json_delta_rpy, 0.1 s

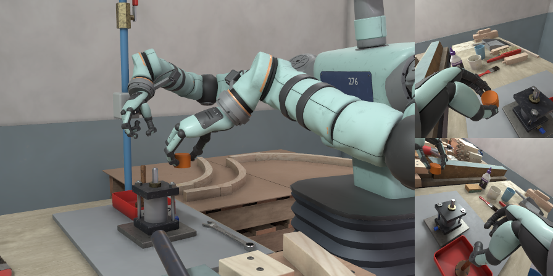R 529 -162 189, -20 28 -94, 81 59 0, 18, tips 14 18 91, 14 61 92, 6 36 62. L 502 90 190, 16 -55 -82, -96 -28 0, 24, tips 13 -19 104, 20 -56 105, 5 -55 105. Base. Camera 705 865 346, -30 -94 -15, -95 31 0

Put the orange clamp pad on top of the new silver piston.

{"right": {"position": {"x": 0.3, "y": -0.3, "z": -0.2}}, "left": {"position": {"x": 6.5, "y": -22.7, "z": 0.2}, "grip": 0.11}}
